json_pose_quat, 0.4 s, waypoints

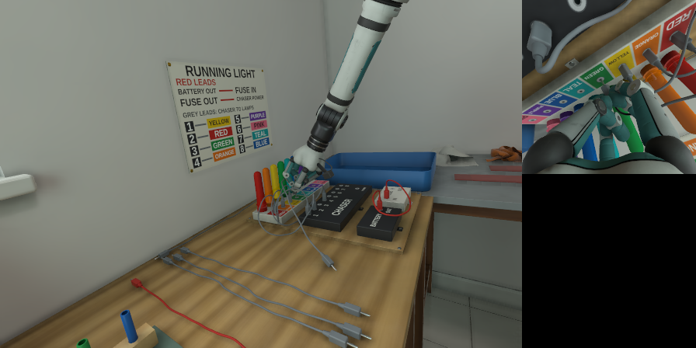R 696 -179 67, 52 9 -85, 85 7 53, 21, tips 0 29 96, 11 -2 142, 11 -7 121, 3 -13 113, -11 -1 142. Base. Camera 308 489 319, 59 -77 -24, -80 -58 -13
{"arm": {"position": [0.696, -0.179, 0.067], "rotation": [0.170, 0.646, 0.712, 0.216], "gripper": 0.021, "thumb": [0.000, 0.029, 0.096], "index": [0.011, -0.002, 0.142], "middle": [0.011, -0.007, 0.121], "ring": [0.003, -0.013, 0.113], "little": [-0.011, -0.001, 0.142]}, "base": [0.000, 0.000, 0.000]}

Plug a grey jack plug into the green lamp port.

{"arm": {"position": [0.691, -0.180, 0.065], "rotation": [0.185, 0.637, 0.709, 0.237], "gripper": 0.022, "thumb": [0.000, 0.028, 0.100], "index": [-0.002, -0.001, 0.135], "middle": [0.006, -0.009, 0.116], "ring": [0.010, -0.015, 0.102], "little": [0.001, 0.000, 0.135]}}
